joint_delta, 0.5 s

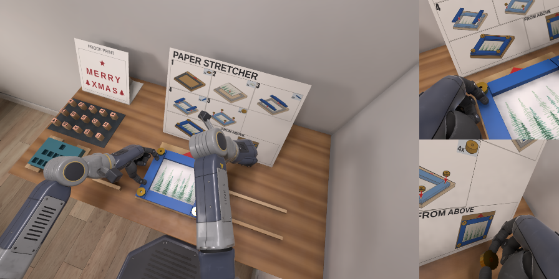R joints -23 24 0 71 -35 -84 73, 537 -129 863, 0 0 -100, 65 -76 0, 11, tips 18 28 107, 18 64 108, 7 43 64, -9 41 57, -21 40 52. L joints 3 -12 2 100 31 -55 -8, 412 126 847, -1 -43 -90, -100 3 0, 47, tips 15 -4 124, 15 -89 124, 7 -43 74, -10 -40 66, -21 -39 59. Torso joints 686. Base. Camera 261 -104 1470, 45 12 -88, 33 -94 4

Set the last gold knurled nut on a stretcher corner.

R499507500521501476484489t499503498i501494498m500501498r499501499l500502499 L500497500497503507493501t496501499i500499500m500500500r500500500l500501500 B500500500
